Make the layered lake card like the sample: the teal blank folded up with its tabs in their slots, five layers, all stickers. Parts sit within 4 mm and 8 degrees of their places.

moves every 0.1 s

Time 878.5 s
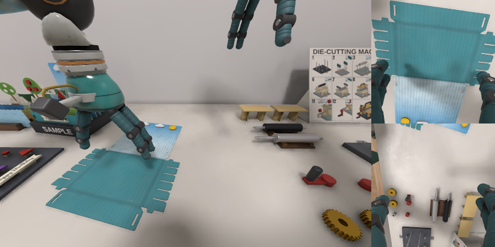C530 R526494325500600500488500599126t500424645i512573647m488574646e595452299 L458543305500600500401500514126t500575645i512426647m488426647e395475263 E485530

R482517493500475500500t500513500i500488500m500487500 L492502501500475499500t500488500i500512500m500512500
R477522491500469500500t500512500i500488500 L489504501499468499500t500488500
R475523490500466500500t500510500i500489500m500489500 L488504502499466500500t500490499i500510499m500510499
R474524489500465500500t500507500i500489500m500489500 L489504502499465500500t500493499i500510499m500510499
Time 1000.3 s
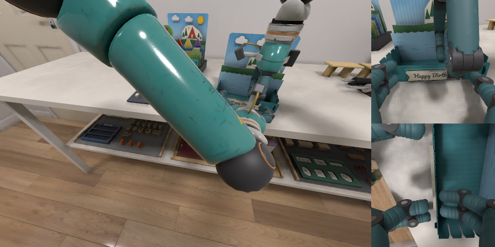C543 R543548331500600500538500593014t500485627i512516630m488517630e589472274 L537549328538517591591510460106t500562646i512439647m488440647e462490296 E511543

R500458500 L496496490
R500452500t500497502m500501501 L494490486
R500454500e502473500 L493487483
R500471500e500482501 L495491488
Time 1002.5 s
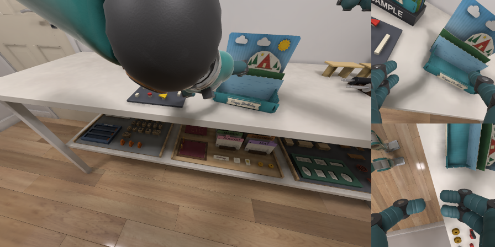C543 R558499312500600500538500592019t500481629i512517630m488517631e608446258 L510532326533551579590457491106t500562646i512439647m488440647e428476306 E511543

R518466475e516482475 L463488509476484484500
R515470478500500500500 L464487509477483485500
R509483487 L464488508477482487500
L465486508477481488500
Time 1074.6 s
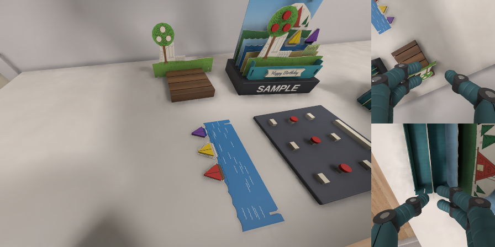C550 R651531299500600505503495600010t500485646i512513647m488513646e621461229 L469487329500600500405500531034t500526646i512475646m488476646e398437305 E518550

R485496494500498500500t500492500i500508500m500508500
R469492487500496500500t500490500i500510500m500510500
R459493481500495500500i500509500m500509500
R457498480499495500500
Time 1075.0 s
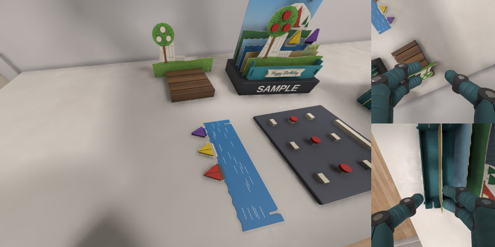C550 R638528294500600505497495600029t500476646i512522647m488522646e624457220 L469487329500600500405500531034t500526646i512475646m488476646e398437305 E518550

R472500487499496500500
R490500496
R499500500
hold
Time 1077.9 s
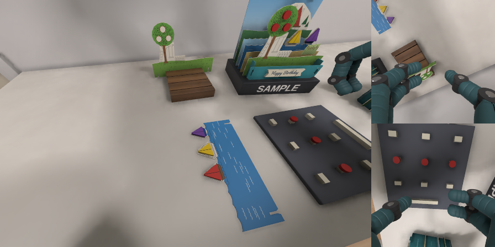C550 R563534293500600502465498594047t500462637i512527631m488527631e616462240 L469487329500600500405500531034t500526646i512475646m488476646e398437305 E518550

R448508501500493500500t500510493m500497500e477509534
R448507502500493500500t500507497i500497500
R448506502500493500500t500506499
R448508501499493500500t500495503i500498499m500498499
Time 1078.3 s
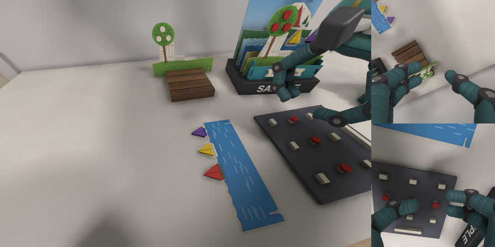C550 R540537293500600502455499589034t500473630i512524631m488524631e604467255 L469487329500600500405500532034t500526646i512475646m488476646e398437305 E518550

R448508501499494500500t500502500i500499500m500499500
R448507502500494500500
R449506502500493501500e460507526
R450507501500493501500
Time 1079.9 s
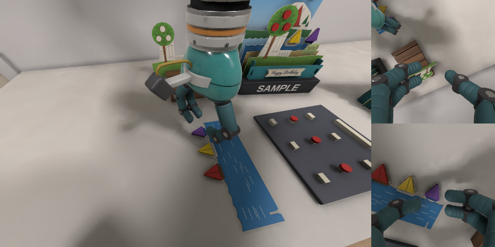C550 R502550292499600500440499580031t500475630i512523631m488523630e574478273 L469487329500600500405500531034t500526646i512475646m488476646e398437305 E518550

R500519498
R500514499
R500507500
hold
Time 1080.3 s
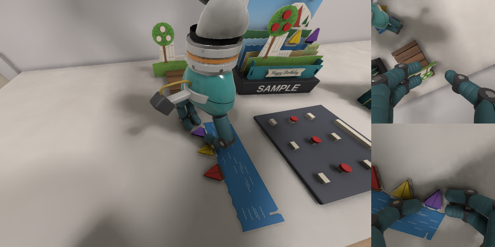C550 R502555292499600500440500580030t500476629i512523631m488523630e573481272 L469487329500600500405500531034t500526646i512475646m488476646e398437305 E518550

hold
Rt500503501i500496500m500496500
Rt500504501i500495500m500495500
Ri500495500m500495500
Rt500503500i500495500m500495500
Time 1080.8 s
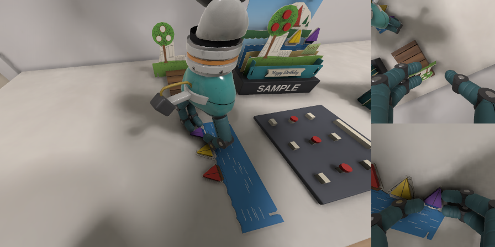C550 R502555291499600500440500580022t500480630i512518631m488519631e573482272 L469487329500600500405500531034t500526646i512475646m488476646e398437305 E518550

Rt500503500i500495500m500495500
Rt500498500i500498500m500501500
Rt500500499i500498499m500498499
Rt500502498i500498498m500498498
R500499500t500503498
R500496500t500504498i500497499m500497499
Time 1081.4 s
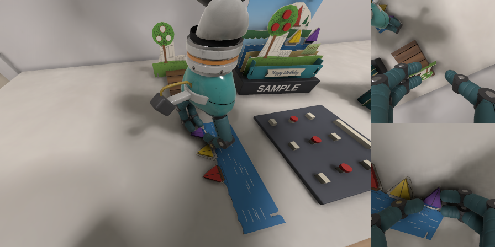C550 R502555291499600500440500580021t500479629i512517631m488517630e573481272 L469487329500600500405500531034t500526646i512475646m488476646e398437305 E518550

R500492500
R500489500
R500486500
R500480500
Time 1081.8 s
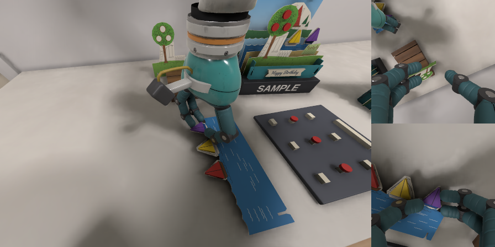C550 R502550291499600500440499580020t500480629i512517631m488517630e574479272 L469487329500600500405500531034t500526646i512475646m488476646e398437305 E518550

R500476500e501483503
R500484500t500503499i500497499m500497499
R500495500i500498499
Rt500502502i500497501m500498501
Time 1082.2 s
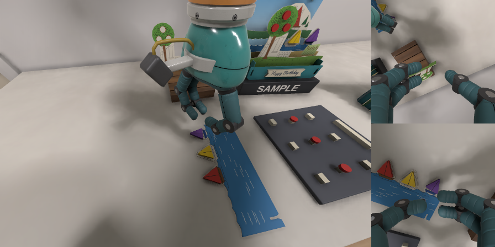C550 R502544291499600500440499580013t500483628i512513630m488514629e574475273 L469487329500600500405500531034t500526646i512475646m488476646e398437305 E518550

Rt500503502i500496501m500496501
Rt500504501i500496501
Rt500505500i500495500m500495500
Rt500505500i500495500m500495500
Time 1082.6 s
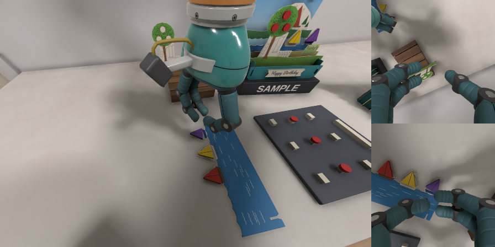C550 R502544291499600500440499580003t500488630i512508631m488509630e574475273 L469487329500600500405500531034t500526646i512475646m488476646e398437305 E518550

Rt500504500i500495500m500495500
Rt500504500m500496500
R500509500t500504500m500497500
R500511500t500500499i500499499m500499499
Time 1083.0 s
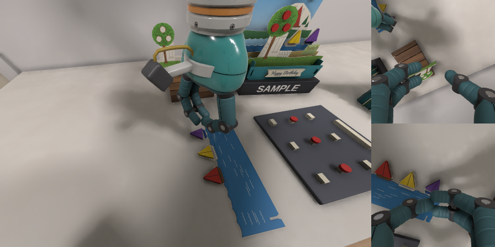C550 R502547291499600500440500580000t500493630i512504631m488505631e574475273 L469487329500600500405500531034t500526646i512475646m488476646e398437305 E518550

Rt500502498i500497498m500498498
Rt500502498m500497499
R500500500
R500505500
R500511500t500501500i500499500m500499500
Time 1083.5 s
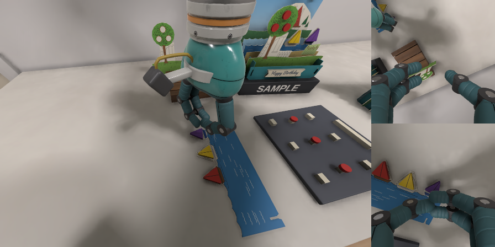C550 R502548291499600500440499580000t500493628i512503630m488503630e574477273 L469487329500600500405500531034t500526646i512475646m488476646e398437305 E518550

R500516500500500499500m500500499
R500518500m500500499
R500513500t500498500i500503500m500503500
R500505500t500491501i500511501m500511501
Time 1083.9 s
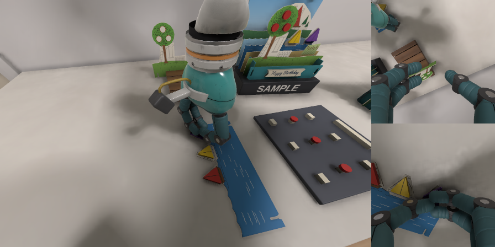C550 R502554291500600500440500580000t500493629i512503630m488504630e573481272 L469487329500600500405500531034t500526646i512475646m488476646e398437305 E518550

R500501500t500485502i500518501m500515501
Rt500484502i500518501m500517501
Rt500486501i500516500
Rt500489502
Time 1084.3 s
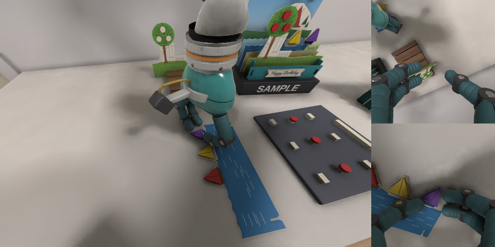C550 R502554291500600500440500580027t500477630i512522631m488521631e573481272 L469487329500600500405500531034t500526646i512475646m488476646e398437305 E518550

Rt500496500i500503500
Rt500501499i500499500
Rt500503499
hold
R500494500
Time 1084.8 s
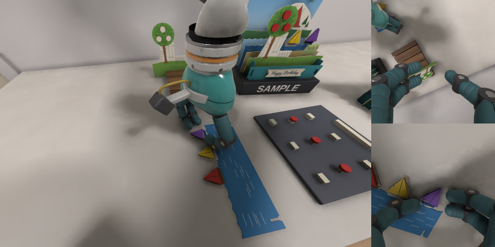C550 R502555291500600500440500580032t500475630i512524630m488523631e573481272 L469487329500600500405500531034t500526646i512475646m488476646e398437305 E518550

R500486500
R500477500
R500470500
R500477500
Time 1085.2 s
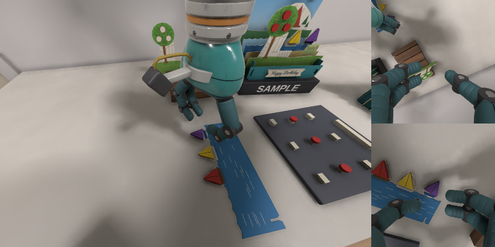C550 R502545291500600500440500580031t500475630i512524630m488523631e574476273 L469487329500600500405500531034t500526646i512475646m488476646e398437305 E518550

R500490500
hold
hold
R500510498
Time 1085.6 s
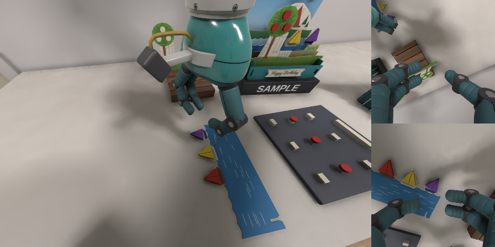C550 R502543291500600500440500580031t500475630i512524630m488523631e574474273 L469487329500600500405500531034t500526646i512475646m488476646e398437305 E518550

R500520496500501500500
R500524496
R500522498500501500500
R500519499
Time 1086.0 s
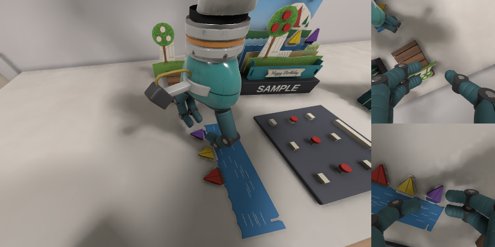C550 R502552290500600500441500581031t500475630i512524630m488523631e574480272 L469487329500600500405500531034t500526646i512475646m488476646e398437305 E518550

R500514499
R500507500
hold
hold
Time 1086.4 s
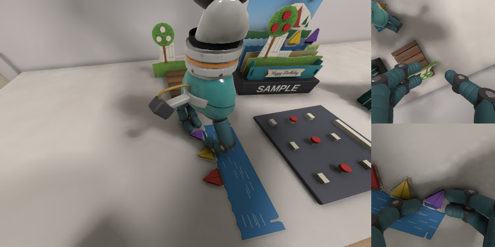C550 R502556290500600500441500581031t500475629i512524630m488523631e573482272 L469487329500600500405500531034t500526646i512475646m488476646e398437305 E518550

Rt500503500i500496500m500495499
Rt500504500i500495500
Rm500495500
Rt500503500i500495500m500495500
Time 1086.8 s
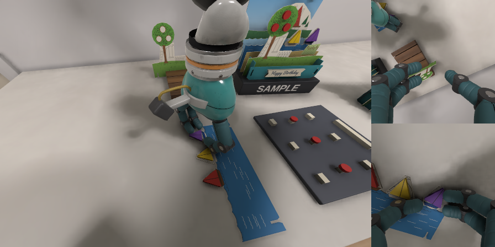C550 R502556290500600500441500581024t500478629i512520630m488519630e573482272 L469487329500600500405500531034t500526646i512475646m488476646e398437305 E518550

Rt500503500i500498500m500495500
Rt500498500i500501500m500495500
Rt500500499i500499499m500499499
Rt500503498i500497499m500498498
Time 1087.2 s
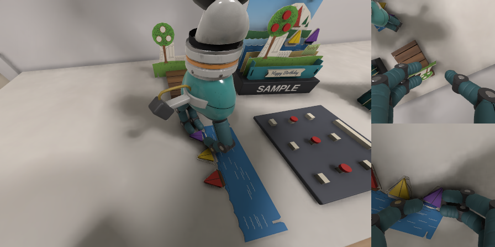C550 R502556290500600500441500581023t500478630i512520630m488516631e573482272 L469487329500600500405500531034t500526646i512475646m488476646e398437305 E518550

R500500500
R500496500t500505498i500496499m500497498
R500492500e501492502
R500489500m500496499
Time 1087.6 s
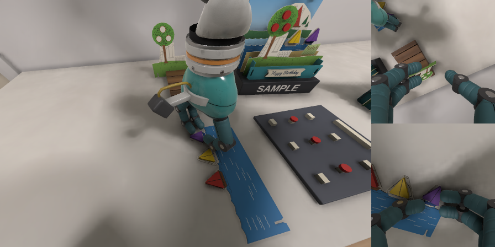C550 R502554290500600500441500581016t500482628i512516630m488515629e573481272 L469487329500600500405500531034t500526646i512475646m488476646e398437305 E518550

R499486500t500502500i500498500
R499480500t500501502i500498501m500499502
R500476500t500503502i500497501m500497501
R501484500t500504501i500496501m500496501
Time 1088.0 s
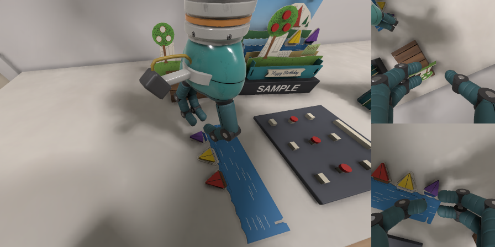C550 R502546290500600500441500581012t500484629i512514630m488512630e574476273 L469487329500600500405500531034t500526646i512475646m488476646e398437305 E518550

Rt500505500i500496500m500495500
Rt500504500i500495500m500495500
Rt500504500i500495500m500495500
R500500500t500504500i500495500m500496500
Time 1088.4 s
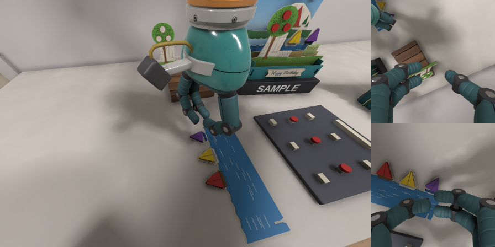C550 R502544290500600500441500581001t500489629i512508630m488507630e574475273 L469487329500600500405500531034t500526646i512475646m488476646e398437305 E518550

R500503500t500504500i500496500
R500513500t500504500i500497500
R500523499t500500499i500499500
R500524500t500502499i500498499m500497499
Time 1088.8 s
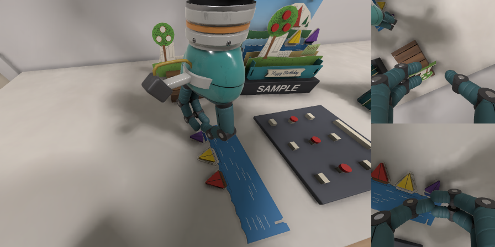C550 R502550290500600500441500581000t500493629i512505631m488504630e574478273 L469487329500600500405500531034t500526646i512475646m488476646e398437305 E518550

R500519500t500502498
R500510500t500497500i500503500m500503500
Rt500488502i500513501m500514501
R500501500t500483502i500515500m500517500
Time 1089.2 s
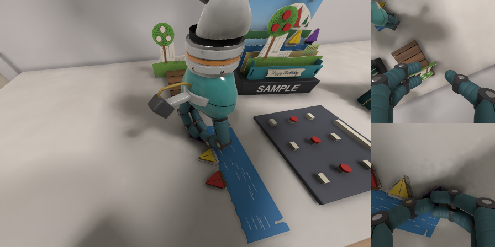C550 R502555290500600500441500581000t500490629i512507629m488507630e573481272 L469487329500600500405500531034t500526646i512475646m488476646e398437305 E518550

Rt500484502i500517501m500517500
Rt500486502i500514501m500515500
Rt500489502i500507500m500507500
Rt500494501m500502501
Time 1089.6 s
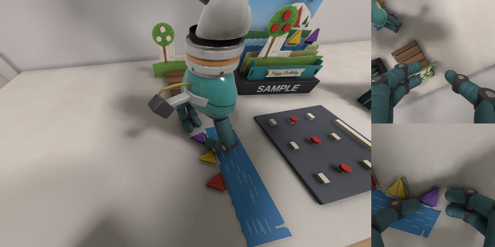C550 R502555290500600500441500581035t500473630i512524630m488525630e573481272 L469487329500600500405500531034t500526646i512475646m488476646e398437305 E518550

Rt500502499i500499500
Rt500504499
Rm500499500
Rt500502500
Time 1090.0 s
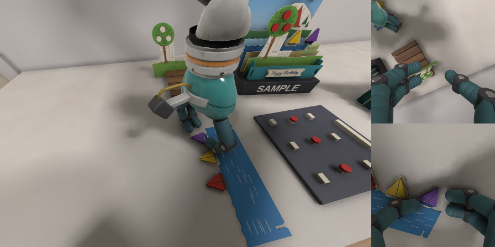C550 R502555290500600500441500581032t500474630i512523630m488524631e573481272 L469487329500600500405500531034t500526646i512475646m488476646e398437305 E518550

R500498500
R500491500
R500482500
R500474500
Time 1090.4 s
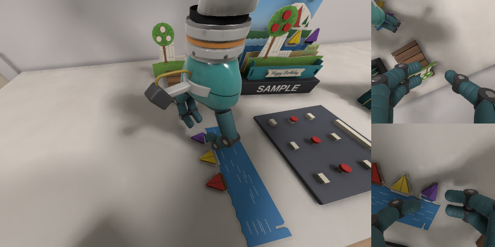C550 R502549290500600500441500581031t500475630i512523630m488524631e574479272 L469487329500600500405500531034t500526646i512475646m488476646e398437305 E518550

R500472500
R500482500
hold
hold
hold
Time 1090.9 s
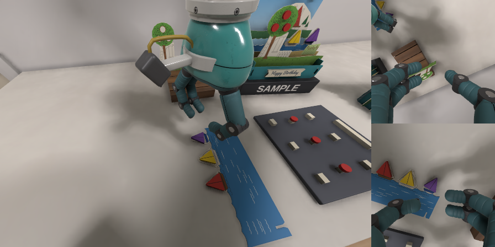C550 R502543290500600500441500581031t500475630i512523630m488524631e575475273 L469487329500600500405500531034t500526646i512475646m488476646e398437305 E518550

R500509497
R500519494
R500523495500499500500
R501523497
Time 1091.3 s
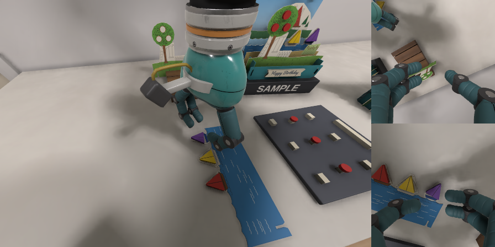C550 R502550288500600500441500581031t500475630i512523630m488524631e574479272 L469487329500600500405500531034t500526646i512475646m488476646e398437305 E518550

R501519499
R500514499
R500507500e500500500
hold
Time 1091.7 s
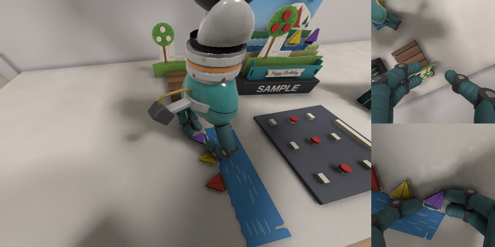C550 R502555288500600500441500580030t500476629i512523630m488524631e574482272 L469487329500600500405500531034t500526646i512475646m488476646e398437305 E518550

hold
Rt500502501i500496500m500495500
Rt500503501i500495500
Rt500503501i500495500m500495500
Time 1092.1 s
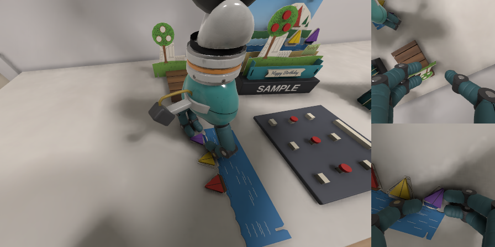C550 R502556288500600500441500581026t500478629i512521630m488521631e574482272 L469487329500600500405500531034t500526646i512475646m488476646e398437305 E518550

Rt500503500i500495500m500495500
Rt500503500i500501500m500495500
Rt500498500i500501500m500495500
Rt500500499i500498499m500499499
Rt500502499i500496499m500498498
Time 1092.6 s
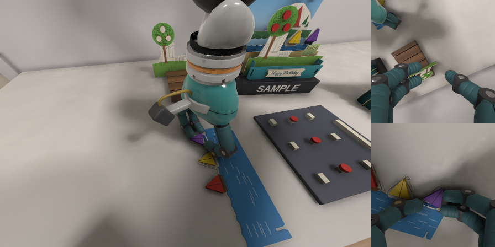C550 R502556288500600500441500581023t500478629i512519630m488516631e574482272 L469487329500600500405500531034t500526646i512475646m488476646e398437305 E518550

Rt500505498i500495498m500497498
Ri500496499
R500499500
R499496500m500496498
R499492500t500505498i500496499
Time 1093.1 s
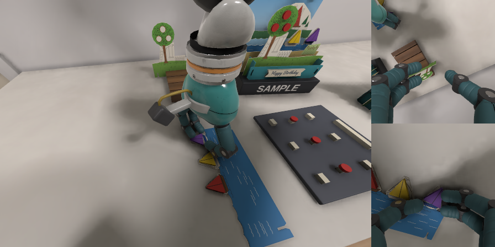C550 R502555288500600500441500581022t500479629i512518630m488517631e574481272 L469487329500600500405500531034t500526646i512475646m488476646e398437305 E518550

R500489500
R500486500
R500480500
R500476500t500502500i500497499m500497500
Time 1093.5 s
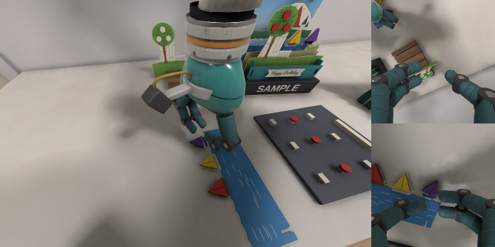C550 R502548287500600500441500581014t500483627i512515630m488513629e574478272 L469487329500600500405500531034t500526646i512475646m488476646e398437305 E518550

R501484501t500501502i500498501m500499502
R500495500t500503502i500496501m500497502
Rt500504501m500496501
Rt500504500i500496500m500495500
